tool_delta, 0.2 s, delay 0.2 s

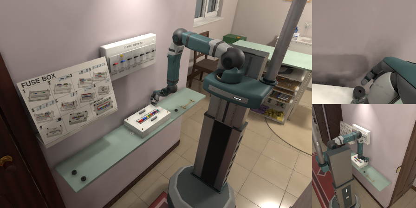R -1 854 1294, -36 93 -8, -39 -8 92, 22, tips 15 21 124, 15 73 126, 6 43 73. Base. Camera 936, 1 56 83, 100 -3 0

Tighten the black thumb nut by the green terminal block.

R501498499505479473501t500499500i500500500m500501501
